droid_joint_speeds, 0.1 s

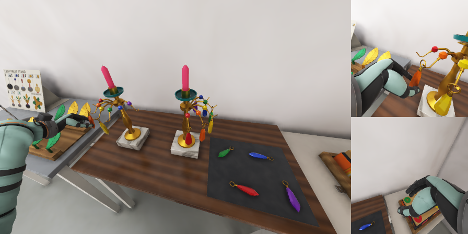R joints 91 119 -23 110 138 -115 126, 410 -400 481, 45 35 -82, 62 -78 0, 36, tips 12 15 105, 18 63 106, 4 64 106. L joints 6 50 47 116 90 -86 84, 477 494 193, 56 -55 -63, -71 -70 -2, 11, tips 13 -22 105, 13 -53 106, 6 -37 55. Torso joints 148. Base. Head 15 25. Camera 216 25 506, 73 24 -63, 26 -96 -7

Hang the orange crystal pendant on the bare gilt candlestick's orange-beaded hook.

[0.00, 0.00, 0.00, 0.00, 0.00, 0.00, 0.00, 0.55, 0.000, 0.000, 0.000, 0.000, 0.000, 0.000, 0.000, 0.000, 0.000, 0.08, -0.23, -0.08, 0.01, -0.14, 0.19, -0.08, 1.00, 0.000, 0.000, 0.000, 0.000, 0.000, 0.000, 0.000, 0.000, 0.000, 0.000, 0.000, 0.000, 0.00, 0.00, 0.00]
